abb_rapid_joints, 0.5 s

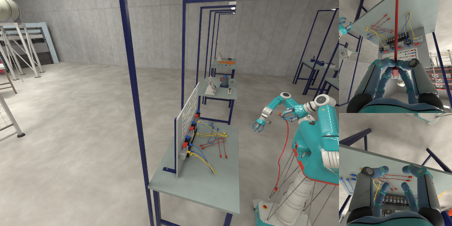R joints 92 87 -89 129 89 -66 1, 402 -302 258, 25 7 -97, 45 88 18, 44, tips 0 -29 124, 29 0 123, 0 28 123, -29 0 123. L joints 121 71 -47 97 109 -100 -6, 374 196 682, 60 -32 -73, -12 87 -48, 11, tips 0 8 121, 8 0 121, 0 -17 123, -17 0 123. Torso joints 481. Base. Camera 752 1292 1230, 30 -82 -48, -94 -33 -2
T_ROB_R: MoveAbsJ [91.9,86.8,-88.8,129.4,89.4,-65.9,0.7], vmax, fine, tool0;
T_ROB_R: g_MoveTo 43.7;
T_ROB_R: Set_thumb [0.0,-28.7,123.5];
T_ROB_R: Set_index [28.6,0.0,123.4];
T_ROB_R: Set_middle [0.0,28.4,123.4];
T_ROB_R: Set_ring [-28.7,0.0,123.1];
T_ROB_L: MoveAbsJ [121.3,70.8,-46.5,97.3,108.7,-100.2,-5.5], vmax, fine, tool0;
T_ROB_L: g_MoveTo 11.4;
T_ROB_L: Set_thumb [0.0,8.1,120.7];
T_ROB_L: Set_index [8.3,0.0,121.3];
T_ROB_L: Set_middle [0.0,-16.6,122.8];
T_ROB_L: Set_ring [-16.6,0.0,122.8];
Set_torso [481.2];
Set_base [0.0,0.0,0.0];

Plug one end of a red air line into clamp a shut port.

T_ROB_R: MoveAbsJ [91.9,87.0,-88.8,129.5,89.4,-65.8,0.7], vmax, fine, tool0;
T_ROB_R: g_MoveTo 43.6;
T_ROB_R: Set_thumb [0.0,-28.8,123.5];
T_ROB_R: Set_index [28.7,0.0,123.4];
T_ROB_R: Set_middle [0.0,28.2,123.4];
T_ROB_R: Set_ring [-28.8,0.0,123.1];
T_ROB_L: MoveAbsJ [121.4,70.7,-46.5,97.3,108.7,-100.2,-5.4], vmax, fine, tool0;
T_ROB_L: g_MoveTo 0.0;
T_ROB_L: Set_thumb [0.0,-9.9,107.7];
T_ROB_L: Set_index [-19.7,0.0,98.3];
T_ROB_L: Set_middle [0.0,15.4,99.8];
T_ROB_L: Set_ring [15.4,0.0,99.8];
Set_base [147.3,-5.9,-11.2];
